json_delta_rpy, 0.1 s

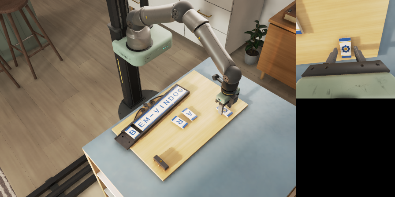R 705 -30 36, 0 0 -100, 4 100 0, 53. Base. Camera 1140 -812 1091, -53 40 -75, 66 74 -7

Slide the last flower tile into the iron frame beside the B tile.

{"arm": {"position": {"x": -0.1, "y": -0.9, "z": -3.0}}}
